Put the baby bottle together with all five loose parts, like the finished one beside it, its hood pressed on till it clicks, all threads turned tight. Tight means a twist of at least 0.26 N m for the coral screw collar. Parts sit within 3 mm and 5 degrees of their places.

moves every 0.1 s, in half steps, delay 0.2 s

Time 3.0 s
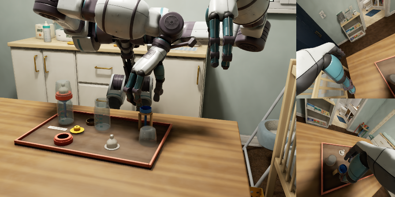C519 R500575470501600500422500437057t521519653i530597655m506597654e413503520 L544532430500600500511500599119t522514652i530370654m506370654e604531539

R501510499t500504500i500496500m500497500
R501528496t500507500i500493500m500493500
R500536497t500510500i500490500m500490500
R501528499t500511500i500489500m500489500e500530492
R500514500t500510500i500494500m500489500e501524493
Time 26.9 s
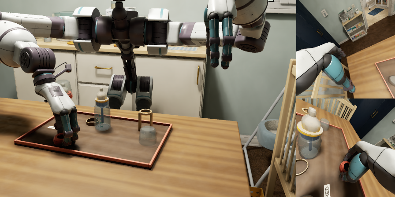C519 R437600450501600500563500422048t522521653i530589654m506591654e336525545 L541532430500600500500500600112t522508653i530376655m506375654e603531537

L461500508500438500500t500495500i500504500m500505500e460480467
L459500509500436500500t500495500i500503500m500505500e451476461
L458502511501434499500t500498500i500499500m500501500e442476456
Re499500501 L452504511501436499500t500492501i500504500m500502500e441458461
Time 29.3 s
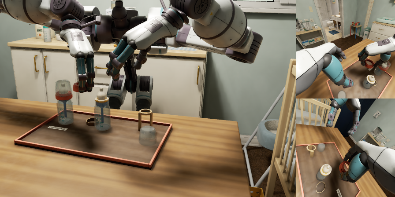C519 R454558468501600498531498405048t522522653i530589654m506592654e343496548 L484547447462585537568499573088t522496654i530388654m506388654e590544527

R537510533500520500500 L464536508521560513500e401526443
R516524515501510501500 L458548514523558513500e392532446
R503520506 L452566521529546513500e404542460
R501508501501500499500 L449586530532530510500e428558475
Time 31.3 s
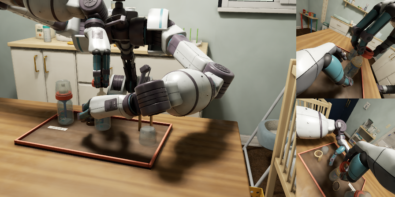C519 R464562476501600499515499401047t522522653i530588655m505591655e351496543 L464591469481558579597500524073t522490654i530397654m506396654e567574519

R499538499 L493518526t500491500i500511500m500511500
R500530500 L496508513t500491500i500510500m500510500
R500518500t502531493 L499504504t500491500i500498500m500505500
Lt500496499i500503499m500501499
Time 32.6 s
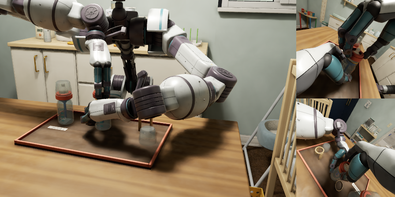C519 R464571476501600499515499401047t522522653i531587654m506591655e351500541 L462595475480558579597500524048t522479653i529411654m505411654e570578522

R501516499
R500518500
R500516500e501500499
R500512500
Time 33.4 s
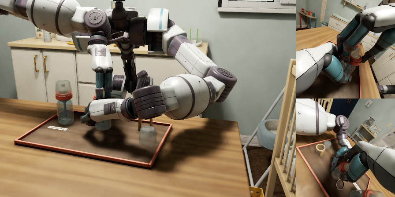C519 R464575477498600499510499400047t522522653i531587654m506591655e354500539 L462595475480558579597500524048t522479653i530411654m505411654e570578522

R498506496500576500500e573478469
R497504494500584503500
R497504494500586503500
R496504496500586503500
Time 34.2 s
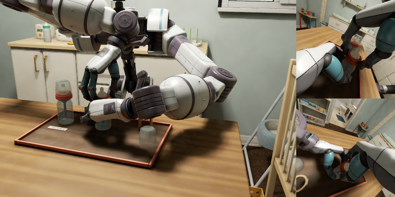C519 R463575475500600502415501447047t521522653i531587654m506591655e382497527 L462595475481558579597500524048t522479653i530411654m505411654e570578522

R494504500501584501500e563482492
R496504502501584501500e554488494
R496504502501586501500e547490496
R496504502501586501500t503531493e534498495
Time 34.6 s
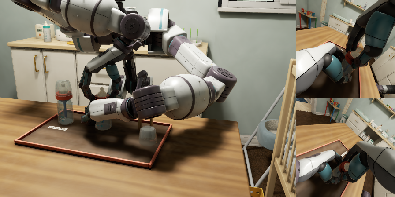C519 R462576475501600502400501506047t521522653i531587654m506591655e394495525 L463595475481558579597500524048t522479653i530411654m505411654e570578522

R497504503501584499500
R496504504501584499500 Lt501468493
R496506504501584499500e491518495
R499504504501584499500
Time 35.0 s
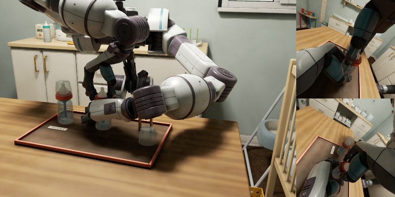C519 R461576476502600501422501563047t522522653i531587654m506591655e398497524 L463595475481558579597500524048t522479653i530411654m505411654e570578522

R499504504501586499500
R499506504501586499500e452526500
R499506504501584499500
R502506504501584499500
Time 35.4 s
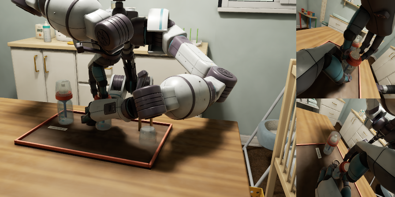C519 R461576477503600499473501596047t522522653i531587654m506591655e392500524 L463595475481558579597500524048t522479653i530411654m505411654e570578522

R502506504500586497500
R502506504500586497500e429490525
R502506504500584497500
R503506503500584497500
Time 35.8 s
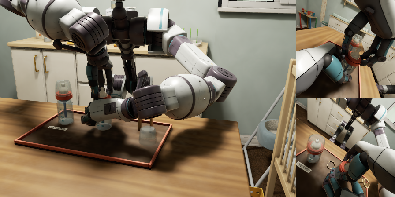C519 R461576478502600498534501594047t522522653i531587654m506591655e379500527 L463595475481558579597500524048t522479653i530411654m505411654e570578522

R504506501500586497500
R504506501500586497500e423488541
R504506501500586497500e427488542
R503506500497584497500e426496544
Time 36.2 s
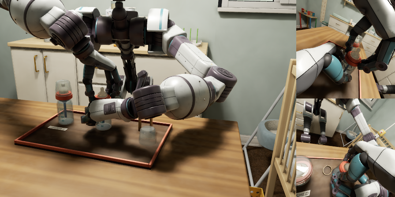C519 R462576479501600497582501557047t522522653i531587654m506591655e364495535 L463595475481558579597500524048t521479653i530411654m505411654e570578522

R504506498497584497500e434494543
R504506498498584496500e457472542
R503506497500580497500
R503506497499564499500e513422536
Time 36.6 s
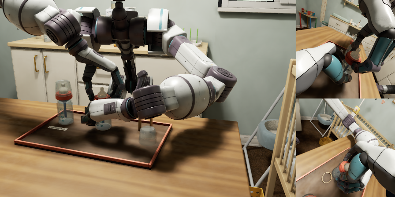C519 R463576479500600497600500506047t522522653i531587654m506591655e354494541 L463595475481558579597500524048t521479653i530411654m505411654e570578522

R503506497497544500500e517442526
R500506497499524499500
hold
hold
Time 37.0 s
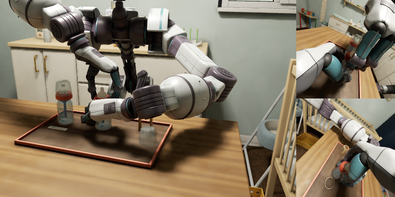C519 R464576478499600497594499465047t522522653i531587654m506591655e356479549 L463595475481558579597500524048t521479653i530411655m505411654e570578522

hold
R499502499499500501500t502518497i499490498m500493498
R499500499t500502500i500499500m500499500
Rt500499500i500501500m500501500
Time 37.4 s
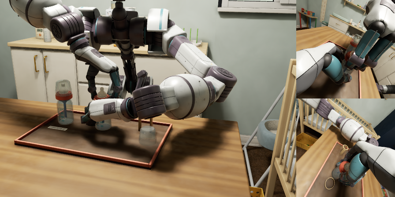C519 R464576478499600497593499464047t522521653i531587654m506591655e356478550 L462595475481558579597500524048t521479653i530411655m505411654e570578522

R500498500499496499500
R499498501500486500500t499500500m500501500
R497500500500472500500t500499500i500501500
R496500499500448500500t500496500i500504500m500504500
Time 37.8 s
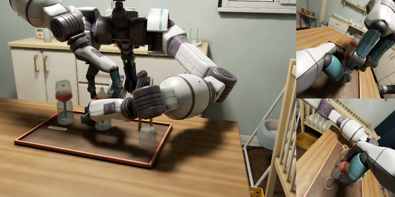C519 R464575478499600496595499468051t522519654i531589654m506593655e355480549 L463595475481558579597500524048t521479653i530411655m505411654e570578522

R496502499501426501500t499494499i499510500m500508499
R494502497501414501500t499496499i499509500
R496500499501410501500t499500500i499505500m500503500
R497500500501410501500t500502500
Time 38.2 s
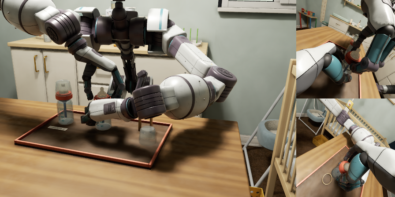C519 R462576478500600495599500516064t522514653i530598654m506600654e351500540 L462595475481558579597500524048t522479653i530411655m505411654e570578522

R499500499503410503500m500499500
R498500496503410503500
R498500496502410504500t500501500e585514456
R498502496502410504500
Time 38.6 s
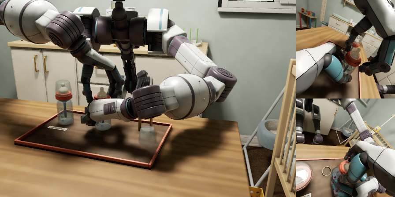C519 R461575478503600496568501573063t522516653i530599654m506600654e363512530 L462595475481558579597500524048t522479653i530411655m505411654e570578522

R501498496500410506500
R501500496500410506500
R501500496500410506500
R503500494500410506500e577472486
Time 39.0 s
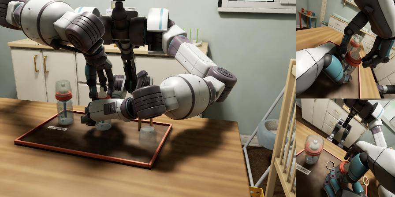C519 R461575477504600498509501600063t522516653i530599654m506600654e379514523 L463595475481558579597500524048t522479653i530411655m505411654e570578522

R503498494499410504500e572434500
R504496496499410504500e561426510 Lm501510498
R503498497497410506500e552428514
R503498494496410504500e539438514
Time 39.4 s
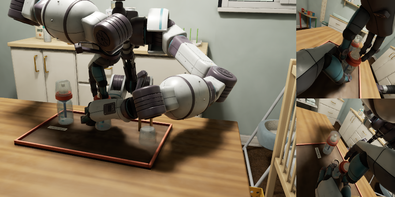C519 R461576476503600500446501584063t522516653i530599654m506600654e393505522 L463595475481558579597500524048t522479653i530411655m506411654e570578522

R504498496497410503500
R503500497497410503500e499468513
R503500497497410503500
R504498498497410503500
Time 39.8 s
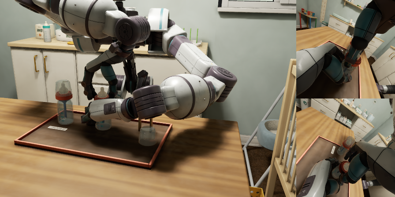C519 R462576476502600501409501541063t522516653i530599654m506600654e397497524 L463595475481558579597500524048t522479653i530411655m506411655e570578522

R506498500497410500500e460470521
R504498501497410500500e446484518
R503498503497410500500
R503500503499410499500
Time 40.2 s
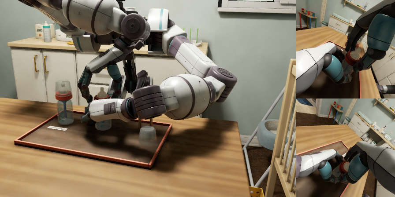C519 R463576475500600500405500469063t522516653i530599654m506600654e389491528 L463595475481558579597500524048t522479653i530411655m506411655e570578522

R504500501499410499500
R504498504499410499500
R503498506499410499500e410506534
R502498504499410499500
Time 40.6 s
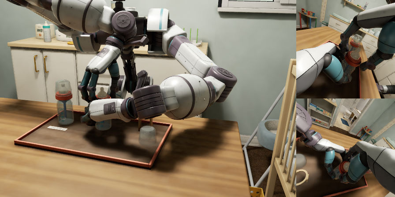C519 R464576476499600500444499417063t522516653i530599654m506600654e374491533 L463595475481558579597500524048t522479653i530411655m506411655e570578522

R502500504499410499500
R499500504500426497500e421522534
R499500501500446497500
R501500501500468497500
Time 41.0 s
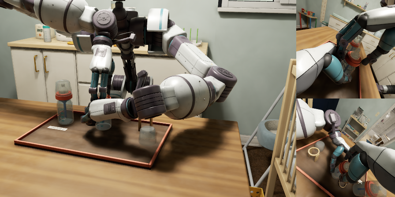C519 R464576477499600499501499400063t522516653i530599654m506600654e356495539 L462595475481558579597500524048t522479653i530411655m506411655e570578522

R501500501
hold
hold
R501502501500500497500t500501500i500499500m500499500
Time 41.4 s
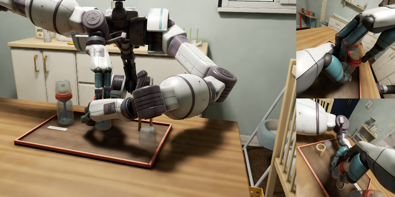C519 R464575477500600499515499401063t522516653i530599654m506600654e352496541 L463595475481558579597500524048t522479653i530411655m506411655e570578522

R501504501t500505500i500495500m500495500
R500504500501500499500t500508500i500492500m500492500
R501502499501504499500t500510500i500490500m500490500
R501502499501518499500t500501500i500489500
R501502499500536500500t500505499i500498499m500498499
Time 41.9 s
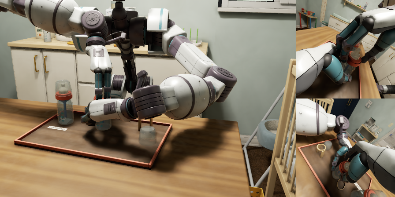C519 R464576477501600499515499401052t522521653i530593655m506594655e352497541 L462595475481558579597500524048t522479653i530411655m506411655e570578522

R501502499500558500500t502519497i500491498m500495498e555476477
R500502497501576501500t503533493i499484496m500491497
R500502497501584501500t504535491i499480495m500488497
R500502497501584501500t503536491i499478495m501486497e589482467 Lt503468493
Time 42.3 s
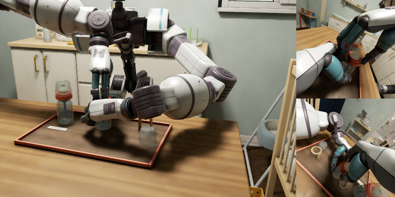C519 R464576477502600499484500401049t521522653i530591654m506593654e362494537 L462595475481558579597500524048t522479653i530411655m506411655e570578522

R498502496501584501500
R497500497500586503500
R499502499501586501500e579504472
R499502499501584501500
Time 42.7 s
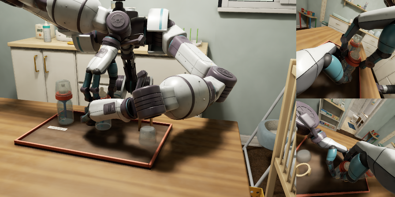C519 R464576476503600499435501424048t521523653i530590654m506593655e374492532 L462595475481558579597500524048t522479653i530411655m506411655e570578522

R499502499503584503500
R497502500504584501500
R497502500503584500500e549518482
R497502500501584501500e548492495
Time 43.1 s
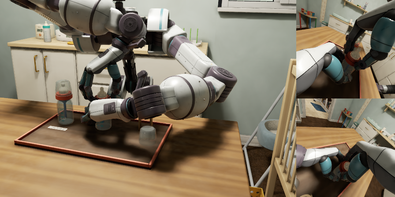C519 R463576476502600499401501483048t522523653i530590654m506593655e391496526 L463595475481558579597500524048t522479653i530411655m506411655e570578522

R499502501501584501500e541492496
R499502501501584499500
R496502502501584499500e504518493
R496502502501584499500
